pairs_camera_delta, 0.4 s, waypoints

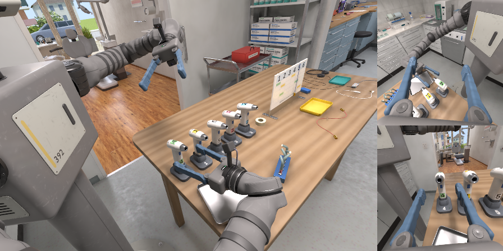R 4 105 603, -69 -20 70, 69 -49 53, 84. L -81 -140 562, -6 84 -55, -90 19 39, 124. Camera 1392, -12 -82 -56

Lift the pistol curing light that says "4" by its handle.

R: position x=+1 y=+7 z=+10 rotation rx=+1.3 ry=-0.7 rz=+3.4 | L: position x=+3 y=+3 z=+0 rotation rx=-2.5 ry=-2.5 rz=-0.3
